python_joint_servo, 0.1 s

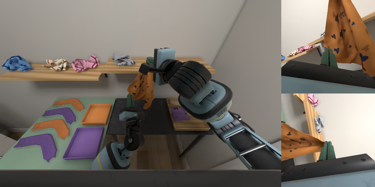R joints 67 18 -44 130 10 -86 -46, 491 -39 523, 92 36 -14, 13 4 99, 2. L joints 23 6 -52 114 -81 -63 32, 461 56 338, 95 16 28, 30 -76 -58, 2. Torso joints 508. Base. Head 0 42. Camera 109 0 680, 74 0 -67, 0 -100 0
right.servo_j([1.178, 0.315, -0.762, 2.278, 0.182, -1.494, -0.798])
right.gripper.move(0.002)
left.servo_j([0.399, 0.109, -0.913, 1.985, -1.406, -1.103, 0.550])
left.gripper.move(0.002)
torso.move(0.508)
base.move(0.000, 0.000, 0.000)
head.move(0.001, 0.733)

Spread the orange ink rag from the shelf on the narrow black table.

right.servo_j([1.144, 0.347, -0.758, 2.281, 0.194, -1.457, -0.802])
right.gripper.move(0.003)
left.servo_j([0.394, 0.124, -0.875, 2.044, -1.251, -1.093, 0.357])
left.gripper.move(0.003)
